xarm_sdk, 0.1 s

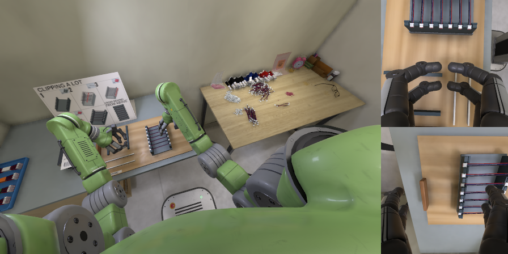R 482 -25 116, 1 1 -100, -10 99 1, 126, tips 19 -79 144, 18 79 144, -18 79 144, -18 -79 144. L 464 247 100, 4 -43 -90, -100 -9 0, 9, tips 18 12 131, 18 -12 131, -18 -12 131, -18 12 131. Base. Camera 99 -17 714, 51 -14 -85, -25 -97 0
right.set_servo_cartesian([482.5, -25.4, 116.5, 179.5, 0.8, -174.1])
right.set_gripper_position(850)
right.move_thumb(18.7, -78.5, 144.2)
right.move_index(18.4, 78.9, 144.1)
right.move_middle(-18.4, 78.7, 144.3)
right.move_ring(-18.4, -78.7, 144.4)
left.set_servo_cartesian([464.4, 247.0, 100.2, 179.9, -25.8, -84.6])
left.set_gripper_position(58)
left.move_thumb(18.4, 12.3, 130.9)
left.move_index(18.4, -12.2, 130.5)
left.move_middle(-18.4, -11.9, 130.6)
left.move_ring(-18.4, 12.5, 130.7)
base.move(0.0, 0.0, 0.0)

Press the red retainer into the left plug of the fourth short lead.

right.set_servo_cartesian([472.7, -41.7, 119.9, 179.8, 0.1, -174.6])
right.move_thumb(18.7, -78.5, 144.3)
right.move_index(18.4, 78.1, 144.0)
right.move_middle(-18.4, 78.8, 144.2)
right.move_ring(-18.4, -79.0, 144.3)
left.set_servo_cartesian([464.5, 247.2, 100.1, 179.9, -25.7, -84.5])
left.move_thumb(18.4, 11.8, 130.8)
left.move_index(18.4, -11.7, 130.8)
left.move_middle(-18.4, -11.8, 130.7)
left.move_ring(-18.4, 12.6, 130.6)
